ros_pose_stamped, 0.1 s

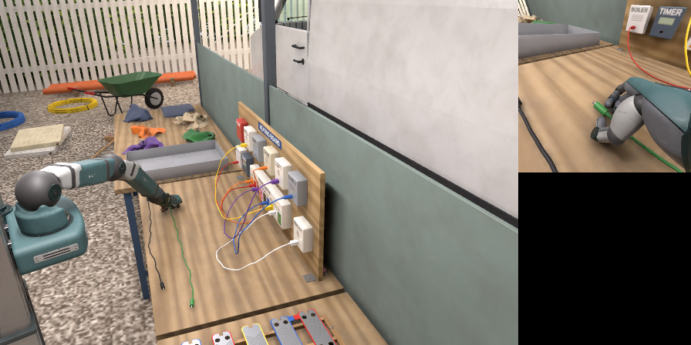R 604 539 -3, -5 56 -83, 100 10 0, 14, tips 17 27 106, 17 68 108, 6 44 74. Base. Camera 16 -1228 964, 49 78 -40, 84 -54 -4
pose: {position: {x: 0.6039, y: 0.5391, z: -0.0029}, orientation: {x: -0.643, y: -0.707, z: -0.197, w: 0.217}}
gripper: {position: 0.0139}
thumb: {thumb_x: 0.0175, thumb_y: 0.0268, thumb_z: 0.1062}
index: {index_x: 0.0174, index_y: 0.0677, index_z: 0.1075}
middle: {middle_x: 0.0057, middle_y: 0.0437, middle_z: 0.0742}
base: {forward: 0.0000, left: 0.0000, turn_left: 0.000}

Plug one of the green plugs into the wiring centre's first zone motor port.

pose: {position: {x: 0.6040, y: 0.5392, z: -0.0041}, orientation: {x: -0.643, y: -0.708, z: -0.197, w: 0.217}}
gripper: {position: 0.0078}
thumb: {thumb_x: 0.0175, thumb_y: 0.0307, thumb_z: 0.1063}
index: {index_x: 0.0173, index_y: 0.0627, index_z: 0.1075}
middle: {middle_x: 0.0057, middle_y: 0.0438, middle_z: 0.0744}
base: {forward: 0.0000, left: 0.0000, turn_left: 0.001}
